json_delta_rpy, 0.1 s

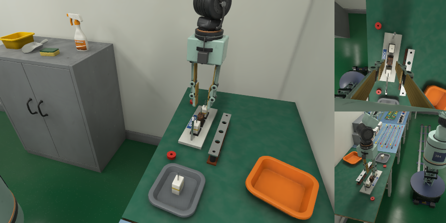R 590 -586 124, -1 -1 -100, -11 -99 1, 42. Base. Camera -114 -667 543, 79 25 -56, 30 -95 0

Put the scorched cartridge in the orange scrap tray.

{"arm": {"position": {"x": -0.1, "y": 0.4, "z": -0.2}}}
